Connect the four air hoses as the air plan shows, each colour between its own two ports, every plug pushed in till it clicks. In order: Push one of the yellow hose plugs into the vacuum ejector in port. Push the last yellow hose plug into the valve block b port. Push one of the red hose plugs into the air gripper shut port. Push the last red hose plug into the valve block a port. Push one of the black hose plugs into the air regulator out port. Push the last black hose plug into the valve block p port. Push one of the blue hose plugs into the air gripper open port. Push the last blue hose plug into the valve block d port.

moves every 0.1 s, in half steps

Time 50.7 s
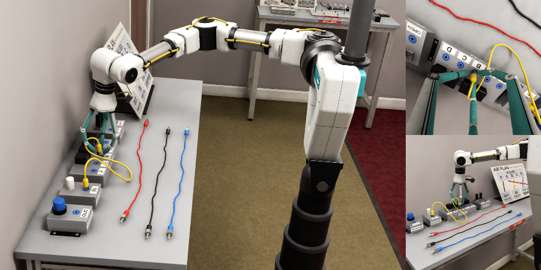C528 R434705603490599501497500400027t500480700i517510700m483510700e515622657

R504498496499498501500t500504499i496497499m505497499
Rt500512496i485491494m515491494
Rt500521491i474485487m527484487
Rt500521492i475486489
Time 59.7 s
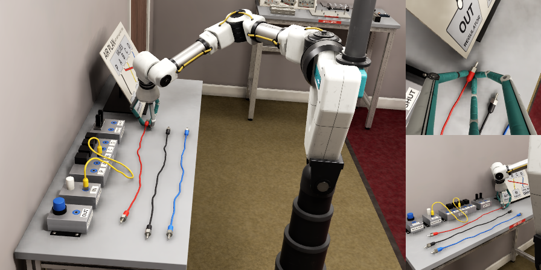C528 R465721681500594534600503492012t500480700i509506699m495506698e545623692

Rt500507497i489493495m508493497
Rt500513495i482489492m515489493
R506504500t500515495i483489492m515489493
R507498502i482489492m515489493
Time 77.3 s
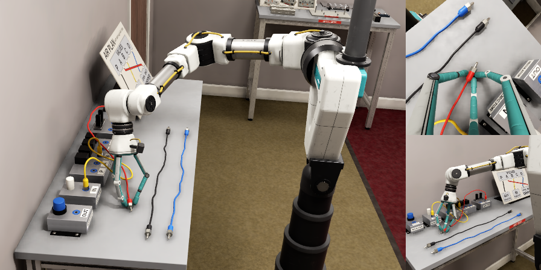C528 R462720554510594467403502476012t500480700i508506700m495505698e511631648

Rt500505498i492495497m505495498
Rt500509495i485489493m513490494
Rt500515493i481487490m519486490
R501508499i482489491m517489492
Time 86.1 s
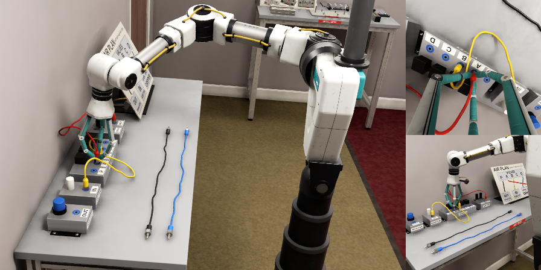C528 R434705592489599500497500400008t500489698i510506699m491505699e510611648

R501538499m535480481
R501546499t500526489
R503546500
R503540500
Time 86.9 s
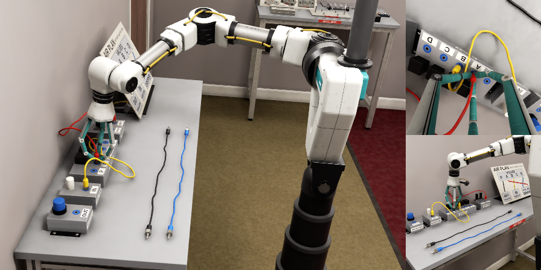C528 R434707591489599500498500400008t500489697i509505697m491505698e510613648

R503496500
R504492499
R504492499
hold
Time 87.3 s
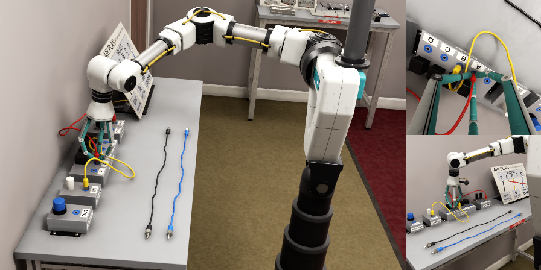C528 R434707592490599500498500400008t500490697i509506698m491505699e510612648

hold
Rt500523491i469481484m531482484
Rt500509497i485491493m515491493
Rt500494501i503501500m497502499
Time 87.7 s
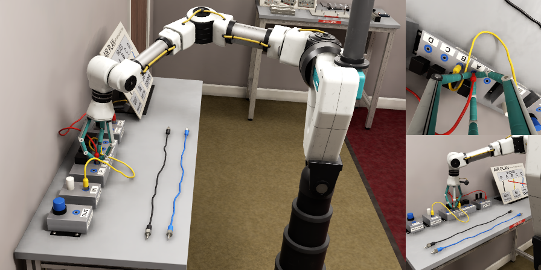C528 R434706592490599500497500400010t500489698i510506699m490505699e510612649

Rt500488502i510505501m490506501
Rt500487502i511506501m489507501
Rt500492501m492505501
Rt500498500i502501500m498501500
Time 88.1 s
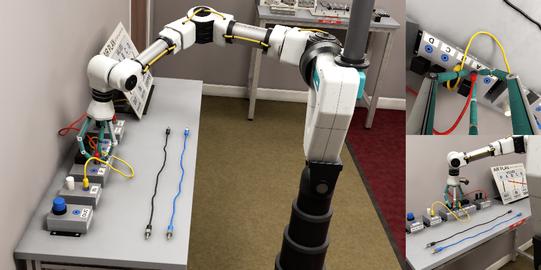C528 R434706592490599501497500400032t500477699i520512699m482511699e510612649

Rt500499500m498501500
R501490499m497501501
R503478497e503484500
R506442497499502499500
R509396498499506499500
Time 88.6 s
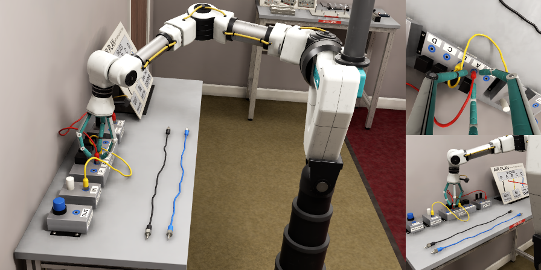C528 R434701592490599500497500400034t500477699i520511699m479512700e511609649

R516362497494520497500m501500499e512434511
R526348496490540492500e516430512
R539362489486558488500m501499500e518434511
R553390479485570484500e519446512
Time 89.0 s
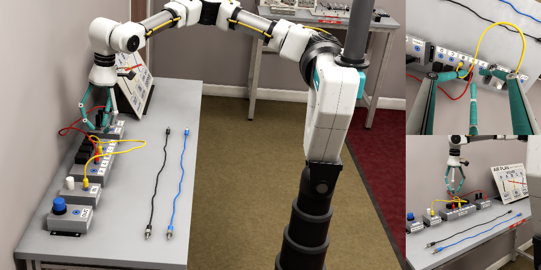C528 R439677591493600496473495404033t500476699i520511699m480511699e514598652

R564426466484576482500t500501500e518464516
R573456455483580481500e517472519
R578480443481582482500
R581498426481582482500
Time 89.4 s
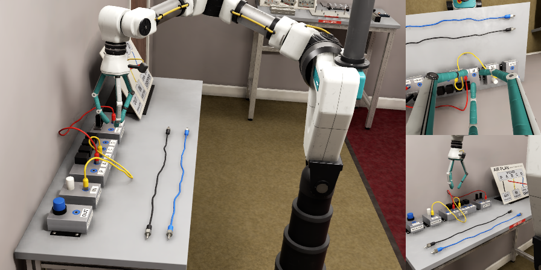C528 R451670582499599487431490428032t500477699i520511699m480511700e517591655

R582516409481580482500
R583532392480580481500e499502499
R581548381481576482500e491502484
R574560373482572484500
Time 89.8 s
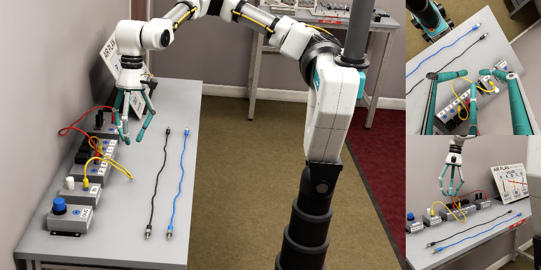C528 R465675563501597476406493468032t500477699i520511699m480511700e517590655

R566572370485564487500
R556584371486556488500
R547596376488548489500e464536433
R538608384489540491500e463546426
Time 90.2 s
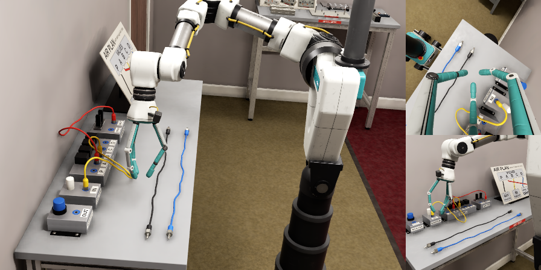C528 R473690541499595469400499500032t500477699i520511699m480511700e512594645

R530612402492532494500e467552430
R521610425493522495500e472562442
R512596451494514500500e481558464
R507578475e487548477
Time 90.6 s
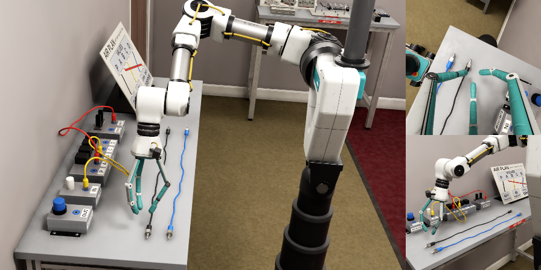C528 R476709529497594467401502513032t500477699i520511699m480511700e507603634

R505554487
R502528496499502501500
hold
R501500499
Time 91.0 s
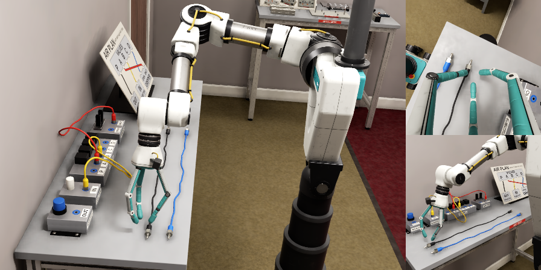C528 R476714528497594466401502514032t500477699i520511699m480511700e506607632

R503498497500500500500
hold
hold
R501498499t500491500i491495500m509495500
hold
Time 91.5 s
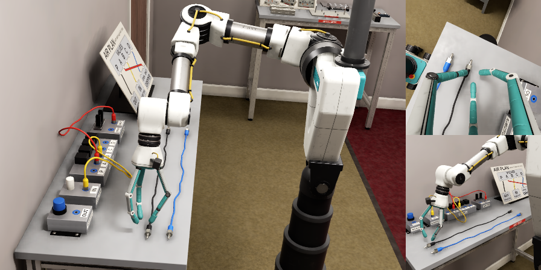C528 R477714528497594466401502514031t500475699i518510699m483510700e506607632

Rt500494500i492495500m508496500
hold
Ri498499500
hold
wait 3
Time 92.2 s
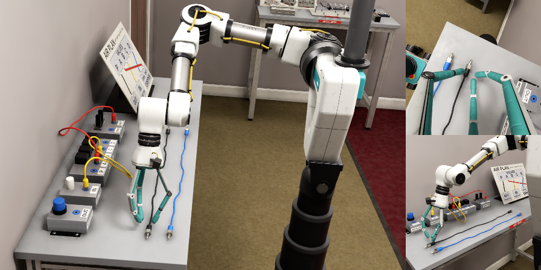C528 R476714528497594466401502514022t500469699i509505699m490506700e506607632

R505504493500492500500
R508510490500484500500
R509516486500478500500
R509522486500478500500
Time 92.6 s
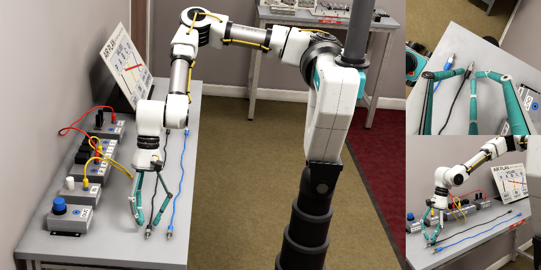C528 R478716527500594465400502505022t500469699i509505699m490506700e505609631

R508524490500484500500
R506526495
R503524497
R501518499
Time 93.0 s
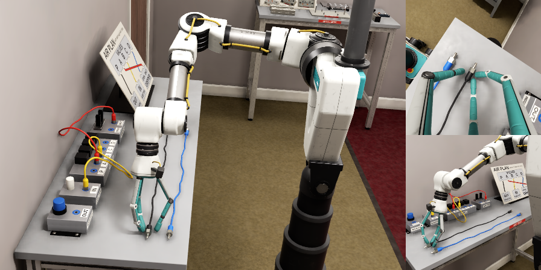C528 R478720526502594465400502500021t500469699i509505699m492505699e505613630

R501510499501500501500
Rm497501501
Rm493503503
Rm490503504
Rm489503504
Rt500503500i499500500m497501502
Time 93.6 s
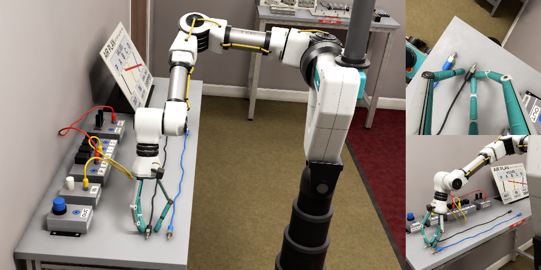C528 R478721526501594466400501500020t500469699i509505699m494504698e505613629

R503506497t500508500
R503508497t500512500
R503510497t500512500
Rt500512500
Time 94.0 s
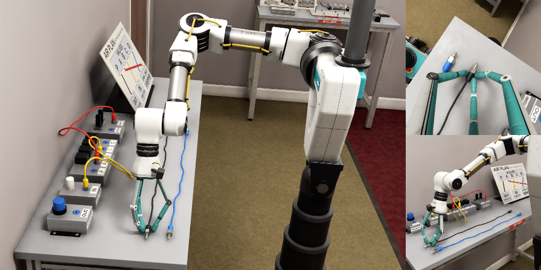C528 R478721526501594466400501500013t500479700i509506699m494505698e505613629

R500512497t500502499i496497498m501498500
Rt500507497i488491495m509492496
R499512499t500513495i481487491m517488492
R501508499t500516495i483489492
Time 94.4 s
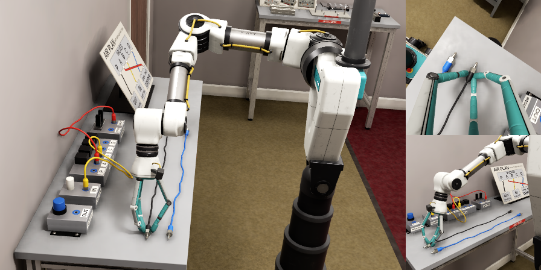C528 R478721526502594465400502500008t500480699i505503698m496503697e505614629

R501502499i483490492
R500494500
R500482500
R500466497503498503500e501472499
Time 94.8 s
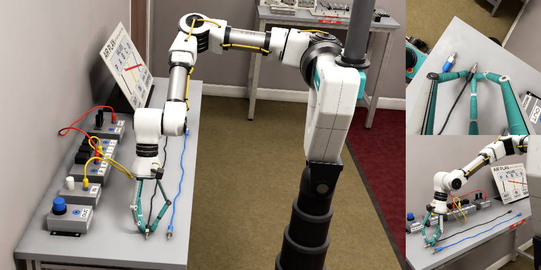C528 R478720526502594466400502500007t500481698i504503698m496503697e505613629

R495440494512480513500t500510498i490493496m510493496e500446476
R485422492526462525500
R471416489535446536500t500510497
R457422488542442540500
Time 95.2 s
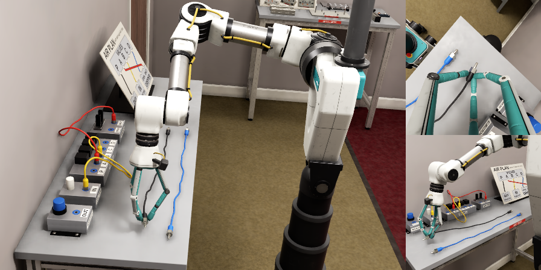C528 R475709526496597476402491482008t500480699i504503698m496504698e505602623

R441432489543438542500
R431442490543438542500e512444418
R424452491542438543500e514454423
R423462492542438543500e513466428
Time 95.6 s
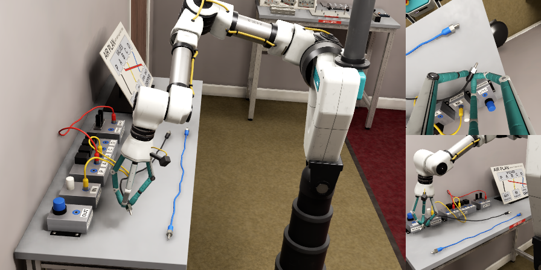C528 R462699526476597496420478444008t500480699i504504698m496504698e507592609

R423470492542438543500e512478435
R422480495540440542500i490493495
R425488495540440542500e502510466
R431496498540438542500e491536484
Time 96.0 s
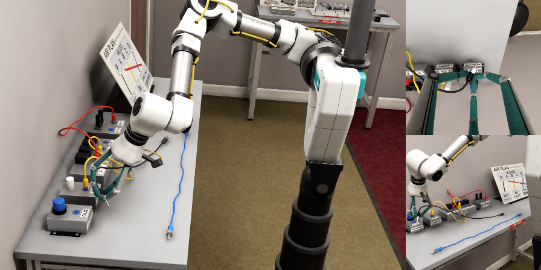C528 R447695526453588506451480415008t500481699i504504698m496504698e508589599

R439504498542438543500e481566509
R443510500540440542500t500511497i489492495m512492495e481570517
R450518499532450536500e482572519
R456522499524462527500t500513496i487491493m514491493e486562518
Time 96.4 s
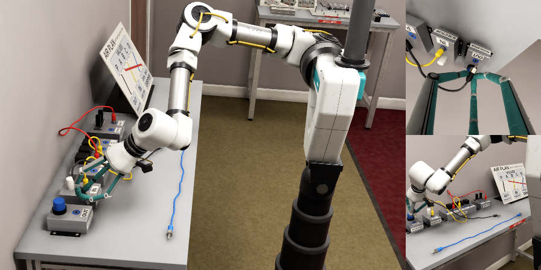C528 R435695526432573505488495401007t500481699i504504698m496504698e506599601

R467524500t500511497i489492495m511492495e489558515
R477524499507490507500t500510497i490493495m510493495
R489518499e494546511
Re496534514
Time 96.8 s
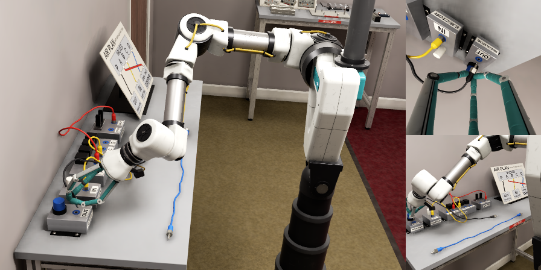C528 R430699526427569502497501400007t500481699i504504698m496504698e504608603

R500502500499500501500
hold
R503500497
hold
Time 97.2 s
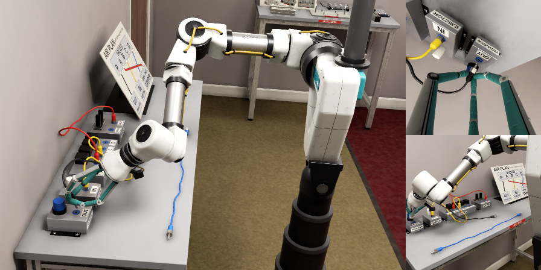C528 R430700526427568502497500400007t500481699i504504698m496504698e504611605

hold
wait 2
R504504499
R504510499500502500500
R501514499
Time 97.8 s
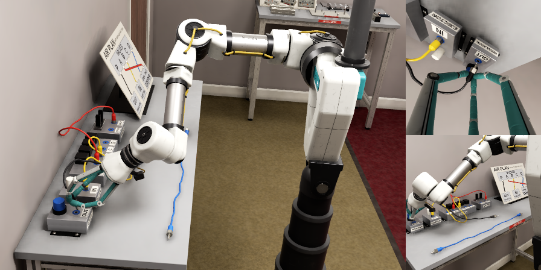C528 R430701526427568502497500400007t500481699i504504698m496504698e504611605

R497514497
R494512497
R493508498
R492504497
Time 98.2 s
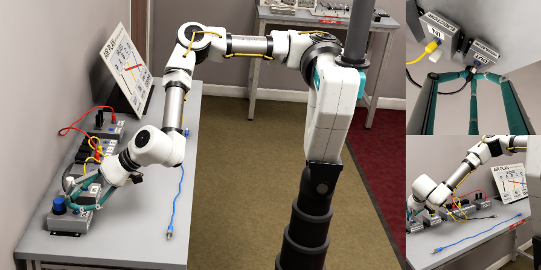C528 R429703526427568502496500400007t500481699i504504698m496504698e504613604

R494502497500500503500
R503504497501500513500
R513504499502500523500e500536506
R523506498503498536500e500568508
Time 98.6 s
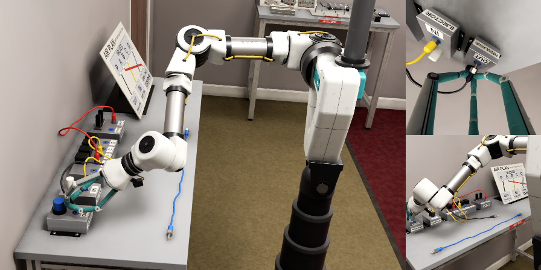C528 R429703526422562503497500400007t500481699i504504698m495504698e504616603

R526508498501500543500t500511497i489492495m512492495e502596511
R527510497501500545500t500513496i487491493m514491493e508608509
R524510497501500543500t500514495i485490492m516490492e511598501
R519508497500500530500t500515495i484489492m517489492e510568499
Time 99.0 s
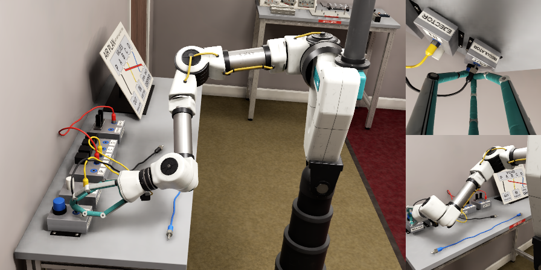C528 R432704526409541503497500400007t500481698i504504698m496504698e504631605

R511506498
hold
hold
hold
